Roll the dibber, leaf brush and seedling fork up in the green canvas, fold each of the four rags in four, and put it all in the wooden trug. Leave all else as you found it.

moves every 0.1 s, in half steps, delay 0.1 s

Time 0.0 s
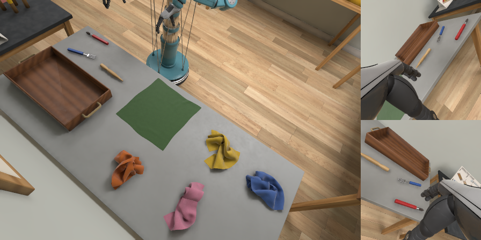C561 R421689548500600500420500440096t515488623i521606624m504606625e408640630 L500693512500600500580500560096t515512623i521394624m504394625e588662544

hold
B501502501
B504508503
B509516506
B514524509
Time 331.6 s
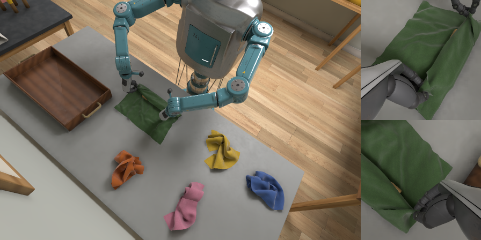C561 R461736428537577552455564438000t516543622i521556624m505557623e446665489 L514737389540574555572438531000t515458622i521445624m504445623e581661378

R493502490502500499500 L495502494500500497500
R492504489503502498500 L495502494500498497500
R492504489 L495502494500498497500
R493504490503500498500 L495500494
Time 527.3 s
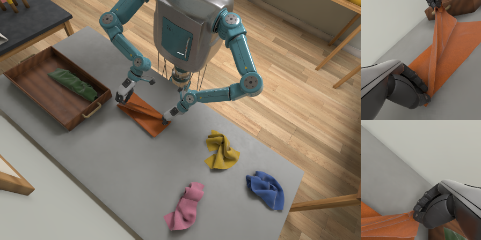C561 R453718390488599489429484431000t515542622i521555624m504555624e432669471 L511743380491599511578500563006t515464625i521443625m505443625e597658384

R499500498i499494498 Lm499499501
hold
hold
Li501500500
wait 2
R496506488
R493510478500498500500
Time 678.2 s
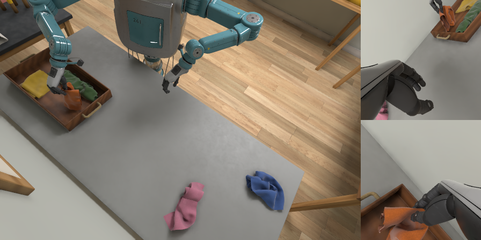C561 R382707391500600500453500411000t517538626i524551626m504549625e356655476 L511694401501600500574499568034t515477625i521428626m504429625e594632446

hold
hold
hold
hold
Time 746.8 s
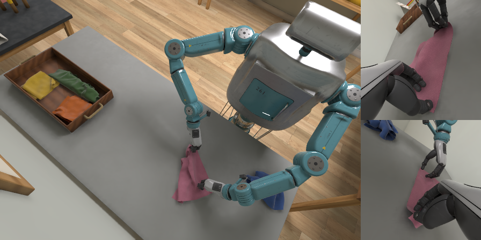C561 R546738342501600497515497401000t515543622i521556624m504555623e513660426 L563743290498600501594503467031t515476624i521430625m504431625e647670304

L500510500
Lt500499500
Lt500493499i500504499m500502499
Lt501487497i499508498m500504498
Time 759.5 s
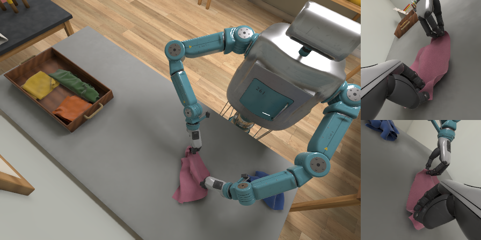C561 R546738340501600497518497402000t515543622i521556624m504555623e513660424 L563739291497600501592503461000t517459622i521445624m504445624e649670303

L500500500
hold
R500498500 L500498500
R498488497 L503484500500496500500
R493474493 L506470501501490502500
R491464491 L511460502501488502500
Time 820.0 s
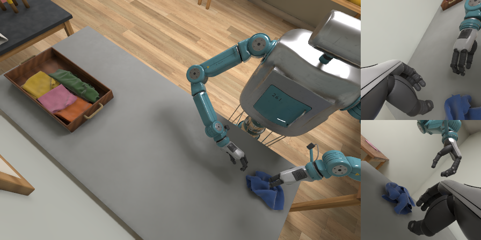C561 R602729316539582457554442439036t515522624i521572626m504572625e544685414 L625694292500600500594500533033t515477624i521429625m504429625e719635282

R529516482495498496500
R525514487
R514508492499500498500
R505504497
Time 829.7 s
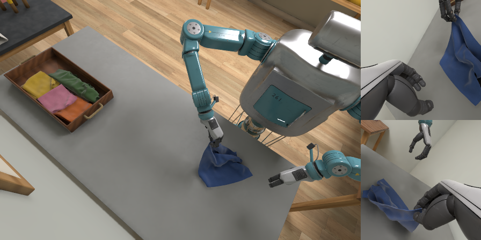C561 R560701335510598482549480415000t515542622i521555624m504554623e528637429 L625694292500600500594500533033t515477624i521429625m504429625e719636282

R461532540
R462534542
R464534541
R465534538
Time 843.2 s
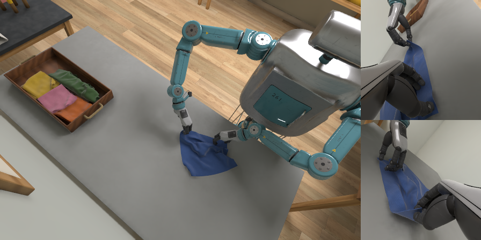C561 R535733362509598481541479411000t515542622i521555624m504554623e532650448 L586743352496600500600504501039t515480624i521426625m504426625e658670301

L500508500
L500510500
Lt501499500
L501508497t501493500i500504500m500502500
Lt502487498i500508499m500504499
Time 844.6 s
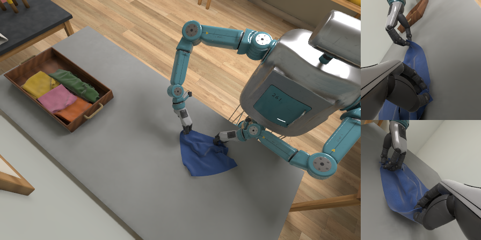C561 R535733362509598481541479411000t515542622i521555624m504554623e532650448 L586744352496600500600504501010t516462622i521439624m505435624e658671301

Li500498501
Lt499507502i500497501m500499501
Li500496501
Lt500501501i500499501m500501500
Lt500494499i500504499m500503499
Lt501491498i500507499m500504499
L502508499t501491497i500507498m500504499
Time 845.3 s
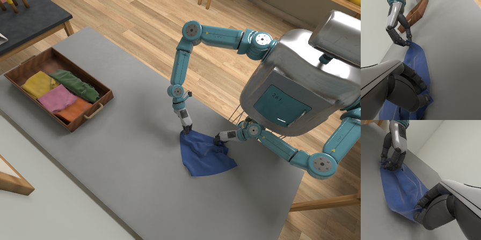C561 R535733362509598481541479411000t515542622i521555624m504554623e532650447 L586744352496600500600504501011t516463622i521438624m505436624e658671301

Lt501493498i500505499
Li500504499m500502500
Lm500502500
L503508501t501494498i500505499
Lm500502500
Lm500502500
hold
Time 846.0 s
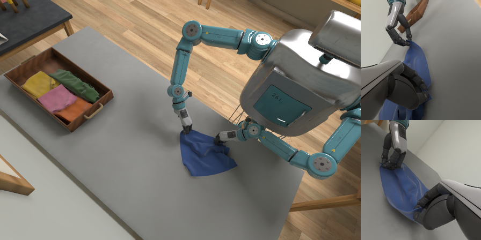C561 R535733362509598481541479411000t515542622i521555624m504554623e532650447 L586744352495600500600505501001t516458622i521443624m505441624e659671301

Lt500493498i499505499m500503500
Lm500502499
Li499506498m500503499
Lt501492497
hold
L503508498
hold
hold
hold
hold
hold
hold
hold
Ri500492497
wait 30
L502504499
L502500499501500497500
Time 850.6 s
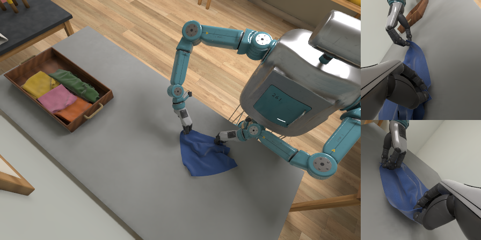C561 R535733362509598481541479411000t515542622i521555624m504554623e532650448 L586744352496600500600504501000t516457622i520443624m504442624e659671301

R500498500501500502500 L501494497
R500496500503500501500 L501486497
R500494500503500501500 L499480498
R500492500503500501500 L499476498
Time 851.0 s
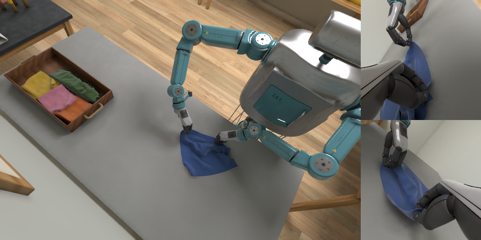C561 R535733362508598482541480411000t515542622i521555624m504554623e532650448 L586742352497600500600503501000t516457622i520443624m504442624e659670300

R499488498504500502500 L499472494
R501482495504502502500 L498466489
R502472492507502503500 L498458482499502503500
R503462489507502503500 L499452475e510460475
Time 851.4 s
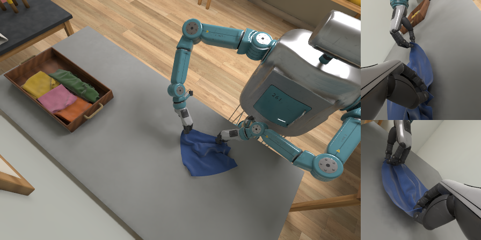C561 R535730362507599484540483410000t515542622i521555624m504554623e532648448 L586735350496600500600504501000t516457622i520443624m504442624e659666299

R504454484507502503500 L500444465500502504500e516452472
R506448480507504503500 L501440460e522450470
R508446479508504502500 L503440458500500504500e526452470
R510446478508502502500 L504442460
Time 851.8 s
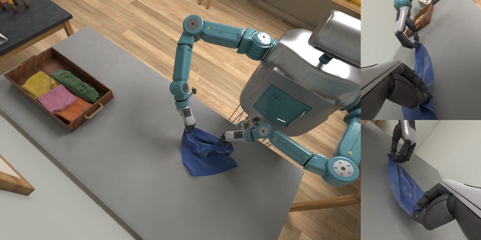C561 R536720358504599489539488409000t515542622i521555624m504554623e531644448 L586724343494600500600506500000t516457622i520443624m504442624e662657293

R511448477505502501500 L505442459501502502500
R510448475 L504442457
R514448473500502500500 L509444457500502500500
R517448471500504500500e495476484 L508446455
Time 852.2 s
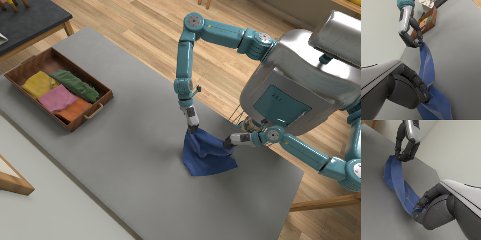C561 R538709354503600492538492408000t515542622i521555624m504554623e531641446 L587712334492600501600508499000t516457622i520443624m504442624e668647288

R519448470 L510446454500502500500
R520448467499504498500 L512446455e536448485
R522448468 L515446456500502500500e538446489
R523448469500502500500 L515448456
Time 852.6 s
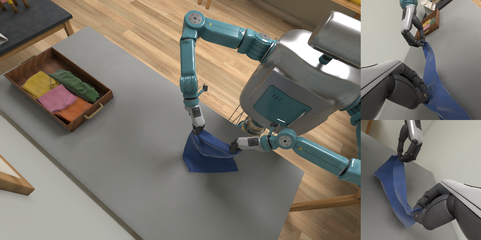C561 R542698347503600492535491407000t515542622i521555624m504554623e530636443 L589700325492600501600508497000t516457622i520443624m504442624e675637284

R526450473500502500500 L516450457500502500500
R527452474500504500500 L519450458
R528452476 L519450462499502498500
R526454477500502500500 L520452464
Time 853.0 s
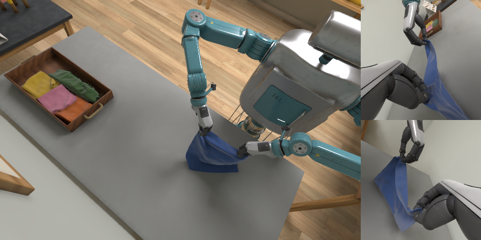C561 R547688341503600492533492406000t515542622i521555624m504554623e529632438 L593690316492600501600508496000t516457622i520443624m504442624e684629282

R527456479500502500500 L521454466500502500500
R527458479 L521456466
R527460479498502501500 L521458469e536474501
R525462480500504500500 L521460469
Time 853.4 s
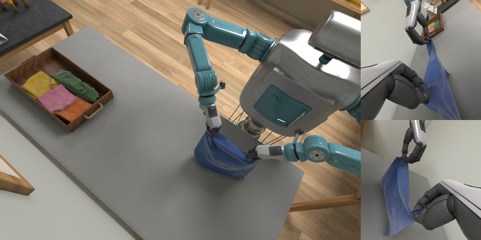C561 R553678337503600492532492406000t515542622i521555624m504554623e529628434 L598680309492600501600508495000t516457622i520443624m504442624e692623282

R525464483 L520462471
R525468483500502500500 L521466473
R522470482 L519468474499502498500
R522470482500502500500 L519468477
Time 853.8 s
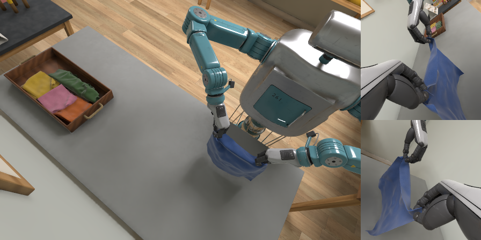C561 R558671333502600492530492405000t515542622i521555624m504554623e530623429 L602672303492600500600508495000t516457622i520443624m504442624e699620282

R519474486 L518472480
R518476487500502500500 L515476482
R512486493 L509484488
hold
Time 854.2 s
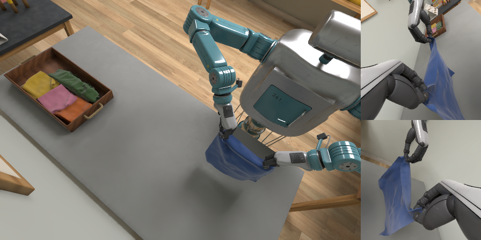C561 R562666330502600492529492405000t515542622i521555624m504554623e530620426 L605667299492600500600508494000t516457622i520443624m504442624e703619282

R500500500 L500500500
hold
hold
hold
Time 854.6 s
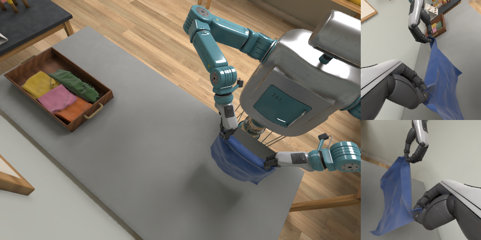C561 R562666330502600492529492405000t515542622i521555624m504554623e531619425 L605667299492600500600508494000t516457622i520443624m504442624e704619282

hold
hold
hold
hold
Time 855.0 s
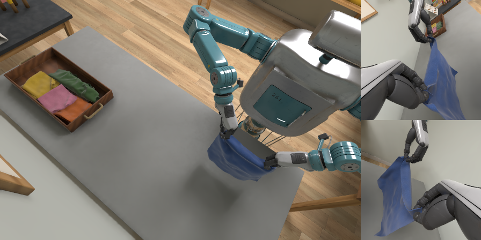C561 R562666330502600492529492405000t515542622i521555624m504554623e531619425 L605667299492600500600508494000t516457622i520443624m504442624e704619282

hold
hold
hold
hold
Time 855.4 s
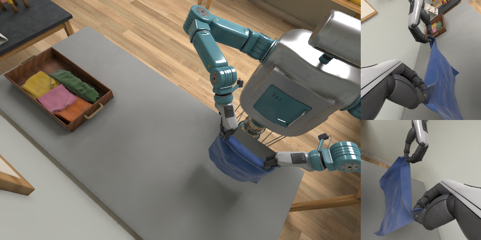C561 R562666330502600492529492405000t515542622i521555624m504554623e531619425 L605667299492600500600508494000t516457622i520443624m504442624e704619282

hold
hold
hold
hold
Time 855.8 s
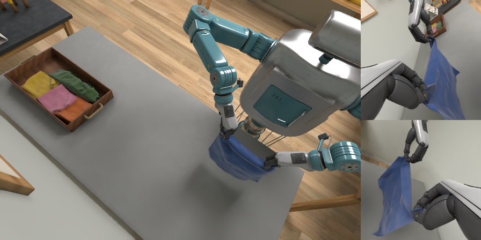C561 R562666330502600492529492405000t515542622i521555624m504554623e531619425 L605667299492600500600508494000t516457622i520443624m504442624e704619282

hold
hold
hold
hold
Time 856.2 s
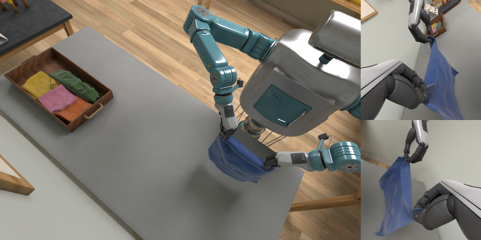C561 R562666330502600492529492405000t515542622i521555624m504554623e531619425 L605667299492600500600508494000t516457622i520443624m504442624e704619282

hold
hold
hold
hold
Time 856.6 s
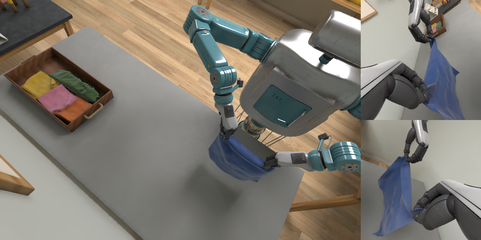C561 R562666330502600492529492405000t515542622i521555624m504554623e531619425 L605667299492600500600508494000t516457622i520443624m504442624e704619282

hold
hold
hold
hold
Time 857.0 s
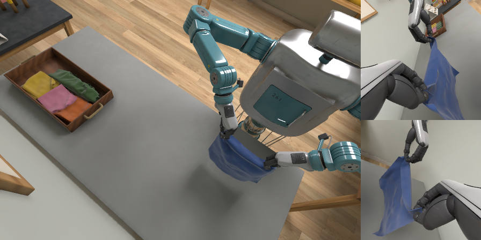C561 R562666330502600492529492405000t515542622i521555624m504554623e531619425 L605667299492600500600508494000t516457622i520443624m504442624e704619282

hold
hold
hold
hold
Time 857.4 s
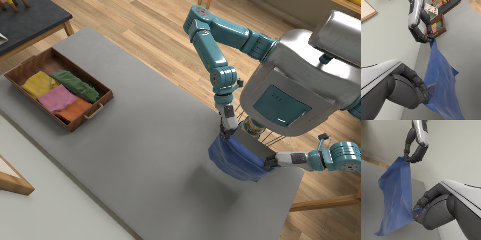C561 R562666330502600492529492405000t515542622i521555624m504554623e531619425 L605667299492600500600508494000t516457622i520443624m504442624e704619282

hold
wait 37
R504508507e501496506 L504510507501500502500
R507516512 L510518513
R509522515 L513526513
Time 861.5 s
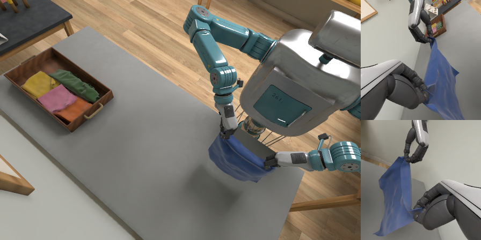C561 R563666331502600492529492405000t515542622i521555624m504554623e531619425 L606667300492600500599508494000t516457622i520443624m504442624e704619282

R508524514 L511526514
R507526512 L510528513e506506499
R507528512 L509528511e504502500
R506528510 L508530509
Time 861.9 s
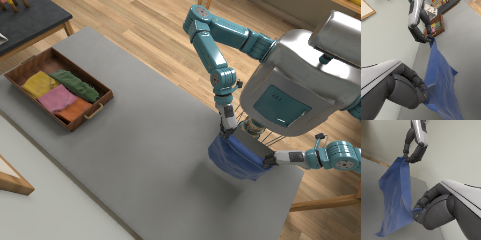C561 R564671333502600492529492405000t515542622i521555624m504554623e530621427 L608673302491600501599509494000t516457622i520443624m504442624e706621282

R504528507 L504530507501500502500
R500530500 L501532502
R498530497 L498532497
R492530491 L494532490
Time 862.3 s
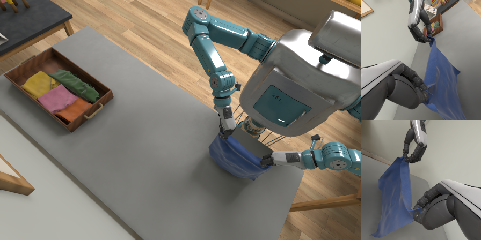C561 R565677335502600492529492405000t515542622i521555624m504554623e530623428 L609679304491600501599509494000t516457622i520443624m504442624e706623281

R489530486 L490530487
R487526482 L488526484
R487522482e500500484 L486522481
R485518479497502499500 L484518477
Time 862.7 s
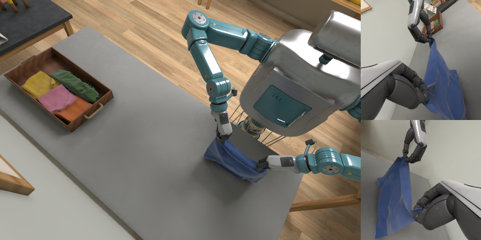C561 R563683332502600492529492405000t515542622i521555624m504554623e529625425 L607685301491600501599509494000t516457622i520443624m504442624e705627281

R483514475 L483514475
R482512474 L482512474
R481508472 L481508472
R482510474 L482508474
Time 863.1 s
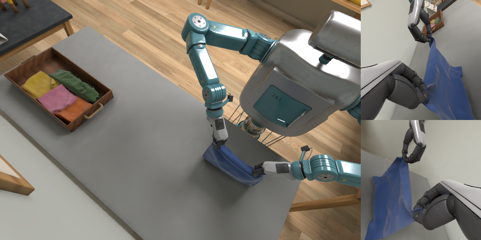C561 R560686327503600491528491404000t515542622i521555624m504554623e529626421 L604689296491600501599509494000t516457622i520443624m504442624e702629280

R480508475 L483508475
R481508476 L483510475e484502500
R483508475498500501500 L483508475499500503500
R484508477 L484506477
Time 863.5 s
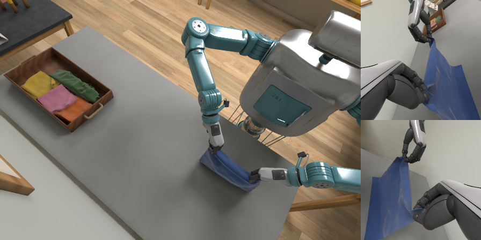C561 R556688322503600491528491404000t515542622i521555624m504554623e529627417 L600690291491600501599509494000t516457622i520443624m504442624e698630280

R485506479497500499500 L485508479
R485504479 L485506479
R486506481 L486506481
R487504482 L487504482
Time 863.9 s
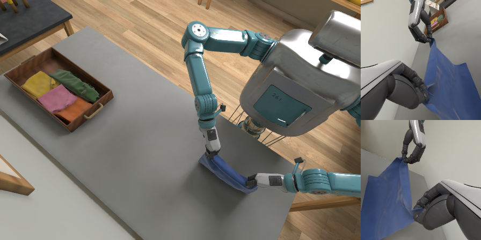C561 R553690317503599490528489405000t515542622i521555624m504554623e529629413 L597692286490599501599510494000t516457622i520443624m504442624e696632280

R489504486 L491502485499500503500
L494500490
R498500497 L498502497
hold
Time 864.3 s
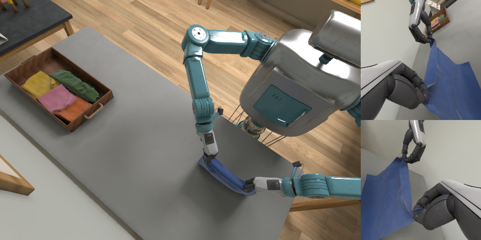C561 R550691314503599490528489405000t515542622i521555624m504554623e530630411 L594692283489599501599511494000t516457622i520443624m504442624e694634280

hold
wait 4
R500502500
R498508497 L498506497
R496514493 L496512490502502499500
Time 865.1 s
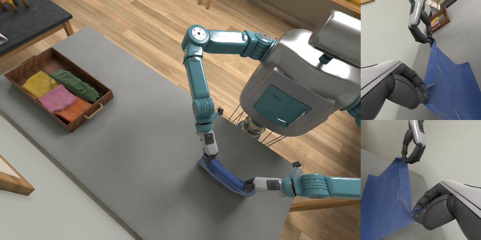C561 R550690314503599490528489405000t515542622i521555624m504554623e530630411 L594693283489599501599511494000t516457622i520443624m504442624e694634280

R494518490 L495518489
R493520488499498498500e502508487 L493518488500502500500
R493520488 L494520490498504501500
R490520487 L493520488
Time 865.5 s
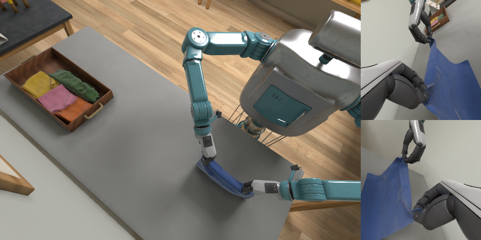C561 R549694312504599490529489405000t515542622i521555624m504554623e530632409 L593696281489599502599511493000t516457622i520443624m504442624e693637280

R490522487498500501500 L492522486500504500500
R491524485 L491522485
R490526483 L491524482500502500500
R490526483 L490524483499504503500
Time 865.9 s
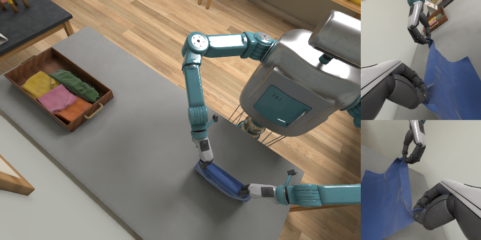C561 R547699309504599489529488405000t515542622i521555624m504554623e530635406 L592700278489599502599511490000t516457622i520443624m504442624e691641280

R487526482 L489526481
R486528481497498499500 L487526480
R484530477 L484528477
R483532475 L483530475
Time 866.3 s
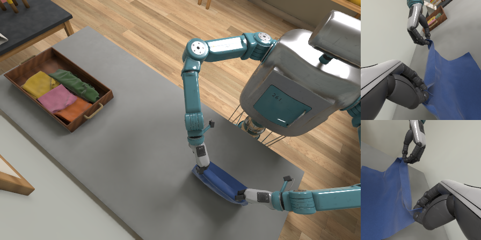C561 R545704305504599488529488405000t515542622i521555624m504554623e531640402 L589705274488599502599512489000t516457622i520443624m504442624e688646281

R481530472 L481530472
R481530472 L481530472499500503500
R483530475 L483530475e470522512
R485528479497500499500 L485528479
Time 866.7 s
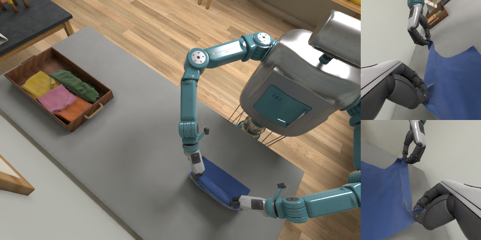C561 R541710300504599488530487405000t515542622i521555624m504554623e534646396 L586712269488599502599513488000t516457622i520443624m504442624e682652283

R490526487 L490524487
R496524498 L498522497
R509518511 L509518511
R518516526e487490522 L518516526
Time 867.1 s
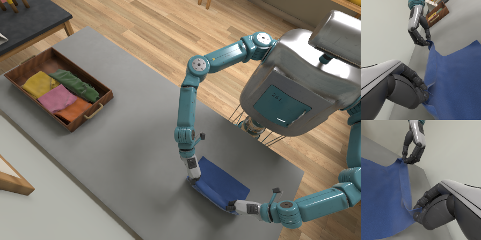C561 R539716297505599487530486406000t515542622i521555624m504554623e536652393 L584717266487599502598513488000t516457622i520443624m504442624e678656285

R525516537 L525516534
R526516538 L526516535
R524518535 L523516533
R520518530 L522520531
